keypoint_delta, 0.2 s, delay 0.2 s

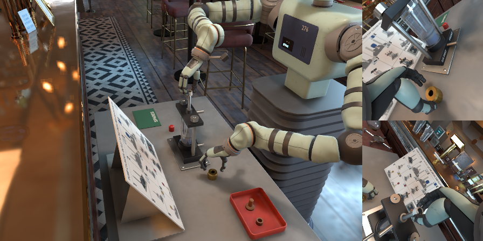R 36 469 875, 0 100 0, -79 0 -61, 14, tips 13 25 105, 20 52 105, 6 52 106. L 125 702 732, 0 100 0, 98 0 -21, 47, tips 13 -9 104, 20 -69 105, 5 -69 106. Base. Camera 750, 1 56 83, 100 -1 0

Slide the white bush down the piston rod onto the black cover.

R500528501488500490510500507t500509498i499496499m499495498 L501525500495499501504499500t501500500 B500500500
